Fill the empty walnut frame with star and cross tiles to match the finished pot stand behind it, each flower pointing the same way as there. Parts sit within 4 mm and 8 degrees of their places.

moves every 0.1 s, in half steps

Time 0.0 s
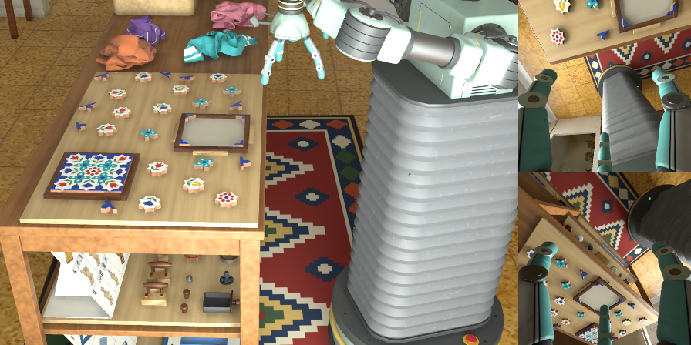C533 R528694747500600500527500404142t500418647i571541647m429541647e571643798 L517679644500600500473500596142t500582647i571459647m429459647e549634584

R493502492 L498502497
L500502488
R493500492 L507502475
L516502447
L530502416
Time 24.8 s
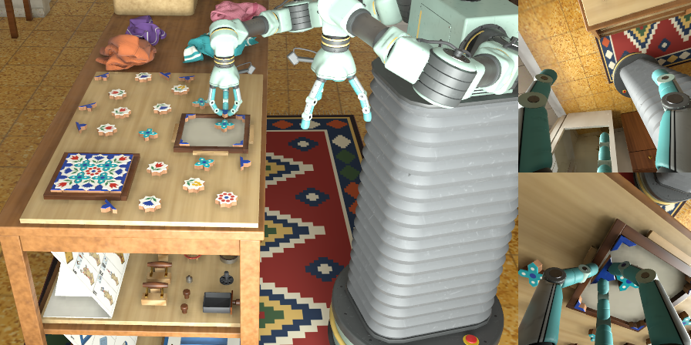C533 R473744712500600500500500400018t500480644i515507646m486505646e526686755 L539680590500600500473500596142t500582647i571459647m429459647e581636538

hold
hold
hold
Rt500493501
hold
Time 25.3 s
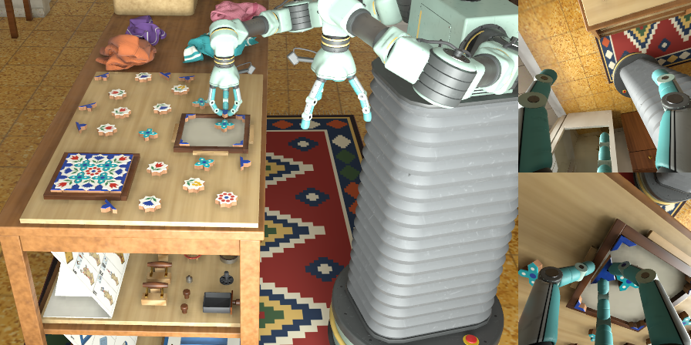C533 R473744712500600500500500400022t500473645i515507646m486505646e526686755 L539680590500600500473500596142t500582647i571459647m429459647e581636538

Rt500493501
Rt500493501
hold
Rt500496500
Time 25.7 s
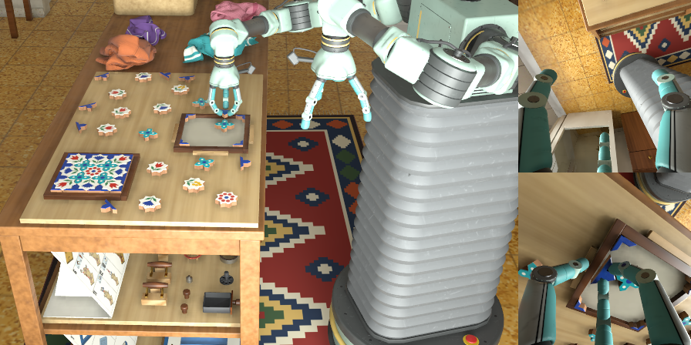C533 R473744712500600500500500400028t500464647i515507646m486505646e526686755 L539680590500600500473500596142t500582647i571459647m429459647e581636538

hold
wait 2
R496506498500494500500
R496512498500490500500
R498518497
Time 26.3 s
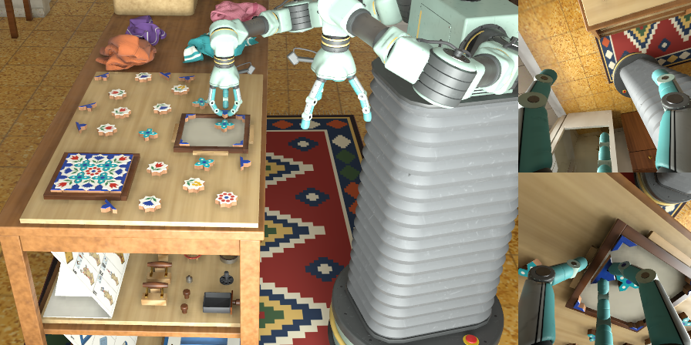C533 R473744712500600500502500400030t500462647i515507646m486505646e526686755 L539680590500600500473500596142t500582647i571459647m429459647e581636538

R499524498
R497522499
R497518499
hold
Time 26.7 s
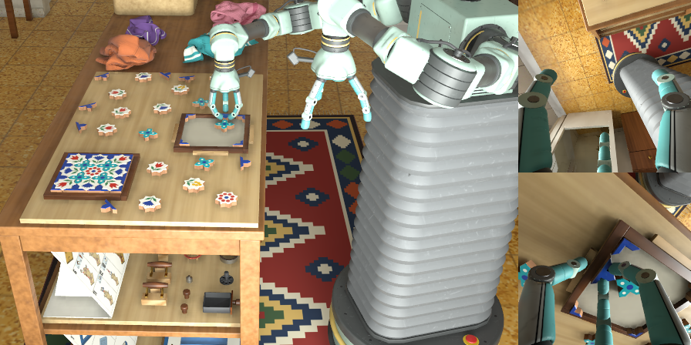C533 R474747712500600500504500400030t500462647i515507646m486505646e526687754 L539680590500600500473500596142t500582647i571459647m429459647e581636538

hold
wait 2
Ri497500499m503500499
Ri499500500m501500500
Rt500498500i501501500m499501500
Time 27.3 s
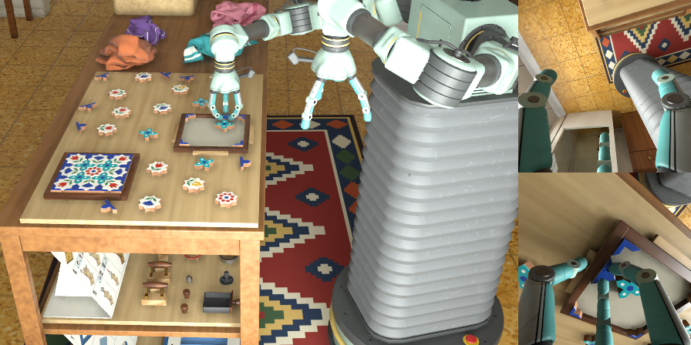C533 R474748712500600500504500400030t500462647i515507647m486506647e526688754 L539680590500600500473500596142t500582647i571459647m429459647e581636538

Rt500497500i502501500m498501500
Rt500495500i503502500m497502500
Rt500492500i511507500m489507500
Rt500490500i519512500m480513500
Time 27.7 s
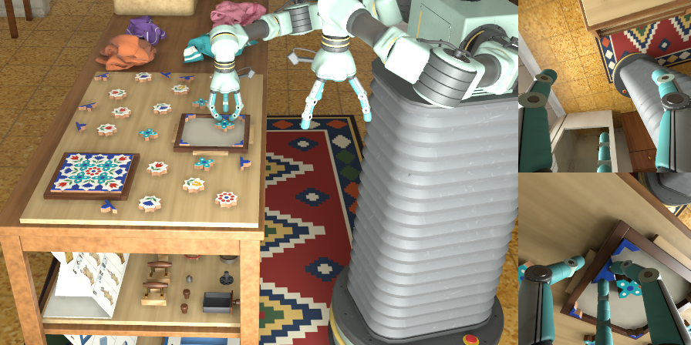C533 R474748712500600500504500400041t500457647i520510647m481508647e526688754 L539680590500600500473500596142t500582647i571459647m429459647e581636538

Rt500495500m483512500
Rt500501500
Rt500504500
R495492499t500506500i501501500
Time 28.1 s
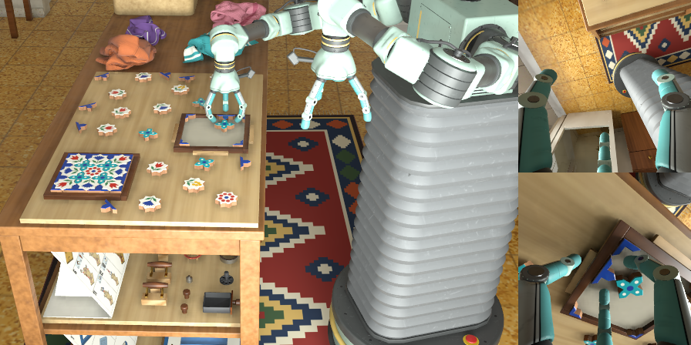C533 R474748712500600500504500400069t500454647i535520647m465520647e526688754 L539680590500600500473500596142t500582647i571459647m429459647e581636538

R496474498t500506500
R491462505500494500500t500504500
R484466516500482500500
R465480539500460500500
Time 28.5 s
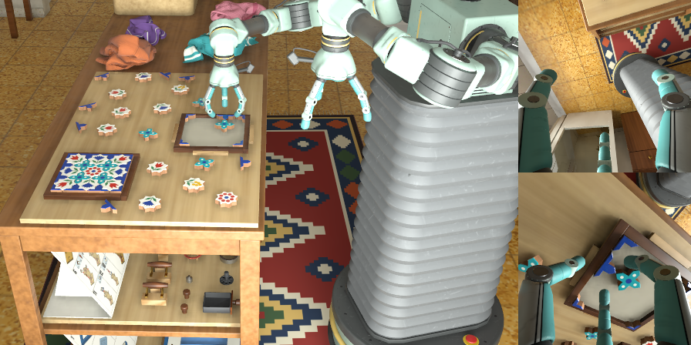C533 R473742713500600500507500400066t500459647i536520647m464520647e525685755 L539680590500600500473500596142t500582647i571459647m429459647e581636538

R439492567500434500500
R419498592500410500500
R408504606500398500500
R411510602500398500500
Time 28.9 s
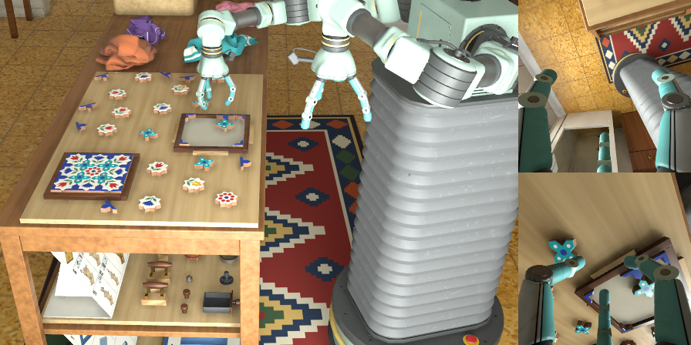C533 R462741726500600500548500412066t500459647i535520647m464520647e523679754 L539680590500600500473500596142t500582647i571459647m429459647e581636538

R420514590501410502500
R433518568501430502500
R452522546501454502500
R468520525503472501500
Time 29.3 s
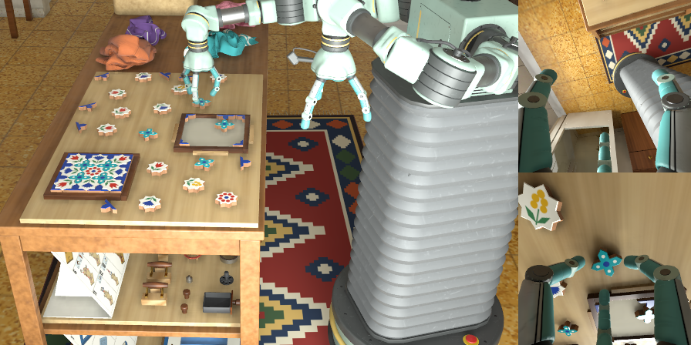C533 R452743738500600499581499441066t500459647i535520647m464520647e518676743 L539680591500600500473500596142t500582647i571459647m429459647e581636538

hold
hold
R488506502
hold
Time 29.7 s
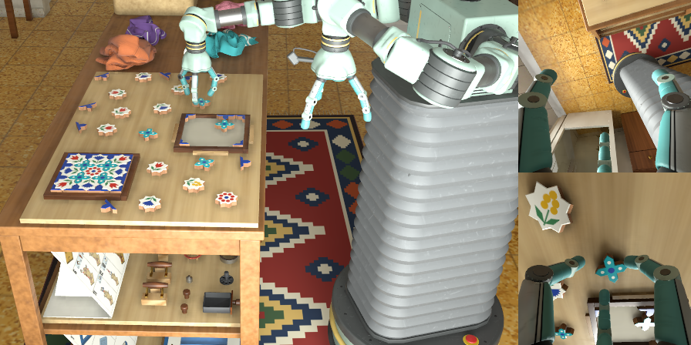C533 R450744740500600500584500446066t500459647i535520647m464520647e517676740 L539680591500600500473500596142t500582647i571459647m429459647e581636538

hold
hold
hold
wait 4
R489518501t500503500i497499500m503498500
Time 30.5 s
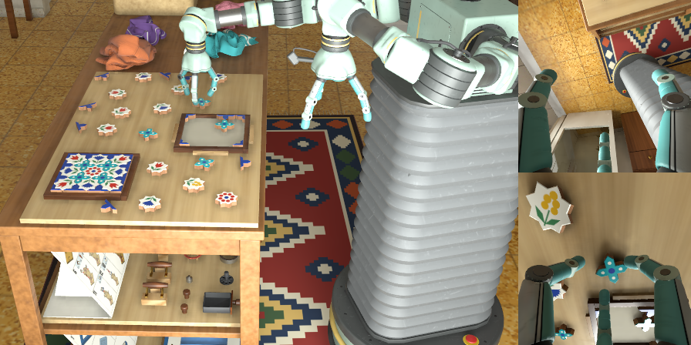C533 R450745740500600500584500446066t500459647i535520647m464520647e517676739 L539680591500600500473500596142t500582647i571459647m429459647e581636538

R490532503t500505500i495498500m505498500
R490536503t500505500i495498500m505498500
R489528501t500505500i495497500m505497500
Rt500505500i495497500m505497500
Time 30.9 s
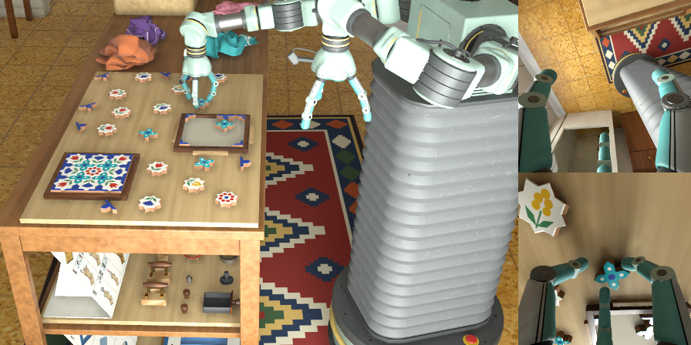C533 R450749740500600500584500446054t500465647i530518647m469518647e517678737 L539680590500600500473500596142t500582647i571459647m429459647e581636538

Rt500505500i496497500m505497500
Rt500505500i495497500m505497500
Rt500505500i495497500m505497500
Rt500505500i495497500m505497500
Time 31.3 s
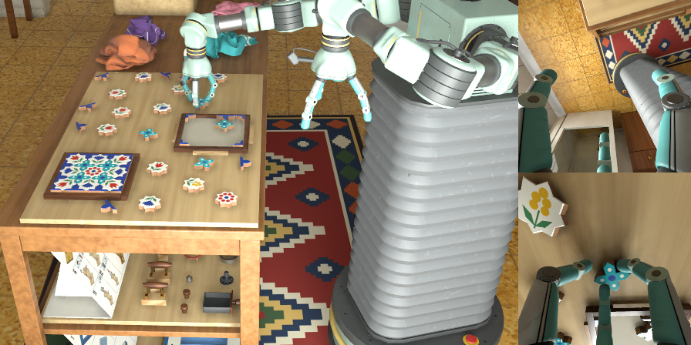C533 R450749740500600500584500446041t500471647i525514647m475514647e517679737 L539680591500600500473500596142t500582647i571459647m429459647e581636538

Rt500505500i495497500m505497500
Rt500505500i495497500m505497500
Rt500505500i499500500m501500500
Rt500505500
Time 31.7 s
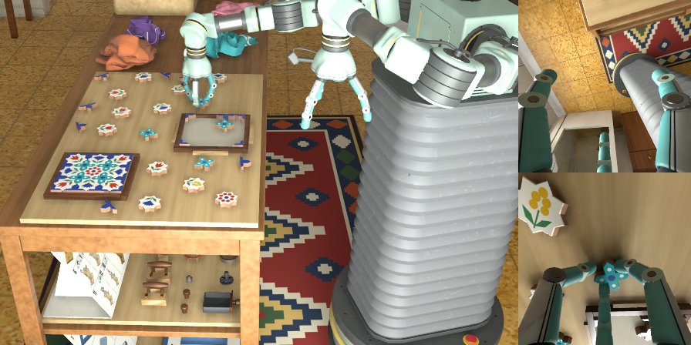C533 R451749740500600500584500446032t500478647i522512648m479512647e517679737 L539680590500600500473500596142t500582647i571459647m429459647e581636538

Rt500505500i499500499
Rt500505500m501500499
Rt500505500
Rt500505500
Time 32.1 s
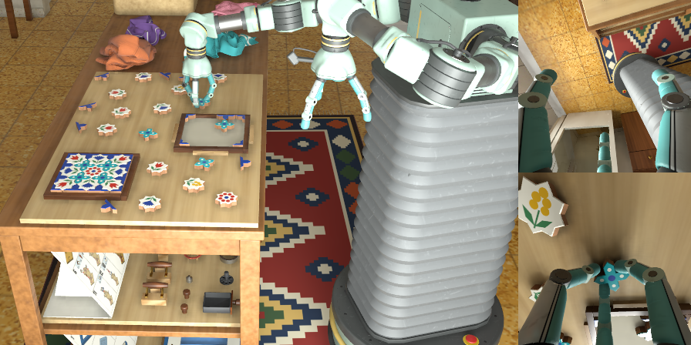C533 R450749740500600500584500446028t500484647i522512647m478512647e517679737 L539680591500600500473500596142t500582647i571459647m429459647e581636538

R489506501t500505500
Rt500505500
Rt500505500
Rt500505500
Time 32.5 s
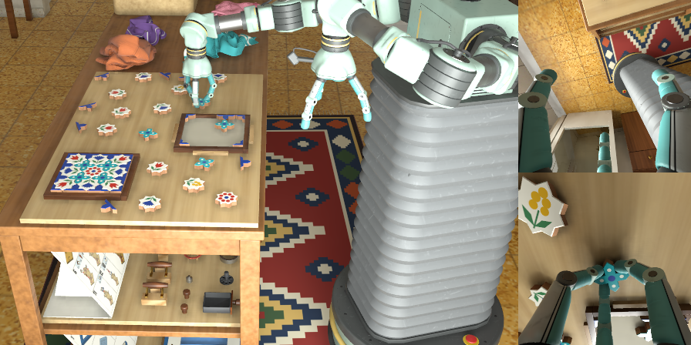C533 R451749740500600500584500446024t500490647i522512647m478512647e517679737 L539680590500600500473500596142t500582647i571459647m429459647e581636538

Rt500501499i498499499m502499499
Rt500504497i493496497m507496497
Rt500507496i489494496m511494496
Rt500507496m511494496
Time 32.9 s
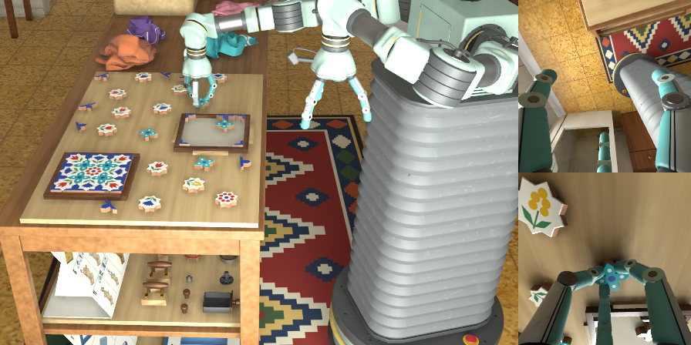C533 R451749740500600500584500446021t500492646i521512646m479512646e517679737 L539680591500600500473500596142t500582647i571459647m429459647e581636538

hold
hold
R488484500m510495496
R489464497t500506497
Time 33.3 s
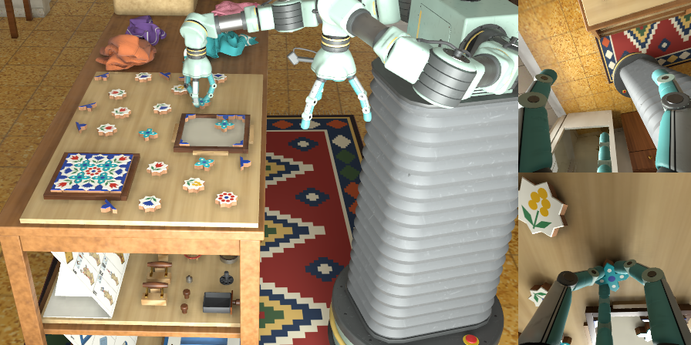C533 R451749740500600500584500446021t500492646i521512646m479512646e517679738 L539680590500600500473500596142t500582647i571459647m429459647e581636538

R490454487
R496458470500504500500
R505466428499512498500
R511474390499518498500
